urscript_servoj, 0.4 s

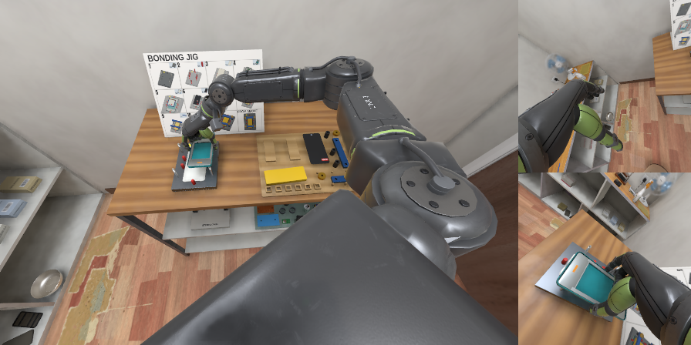R joints 81 45 -93 90 95 -44 -17, 537 -137 99, -1 1 -100, 53 85 0, 50, tips 15 1 125, 15 89 126, 6 45 63, -10 43 56, -22 42 50. L joints 126 70 -74 101 92 -105 31, 402 370 478, 0 0 -100, -100 0 0, 96, tips 15 12 123, 21 -106 124, 4 -106 125, -13 -107 122, -28 -104 102. Torso joints 425. Base. Head -37 56. Camera 80 -41 582, 44 -33 -83, -60 -80 0
servoj([1.4170, 0.7791, -1.6309, 1.5626, 1.6521, -0.7720, -0.3021]) # right
rq_move(121) # right
set_thumb([0.015, 0.001, 0.125]) # right
set_index([0.015, 0.089, 0.126]) # right
set_middle([0.006, 0.045, 0.063]) # right
set_ring([-0.010, 0.043, 0.056]) # right
set_little([-0.022, 0.042, 0.050]) # right
servoj([2.1919, 1.2252, -1.2843, 1.7585, 1.6121, -1.8322, 0.5374]) # left
rq_move(0) # left
set_thumb([0.015, 0.012, 0.123]) # left
set_index([0.021, -0.106, 0.124]) # left
set_middle([0.004, -0.106, 0.125]) # left
set_ring([-0.013, -0.107, 0.122]) # left
set_little([-0.028, -0.104, 0.102]) # left
set_torso([0.425])
set_base([0.000, 0.000, 0.0000])
set_head([-0.6375, 0.9814])

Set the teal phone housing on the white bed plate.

servoj([1.3535, 0.6547, -1.6359, 1.4488, 1.6009, -0.7181, -0.2863]) # right
rq_move(162) # right
set_thumb([0.015, 0.011, 0.124]) # right
set_index([0.015, 0.080, 0.126]) # right
set_middle([0.006, 0.044, 0.064]) # right
set_little([-0.021, 0.041, 0.051]) # right
servoj([2.1929, 1.2259, -1.2836, 1.7600, 1.6134, -1.8331, 0.5386]) # left
set_base([0.000, 0.000, 0.0001])
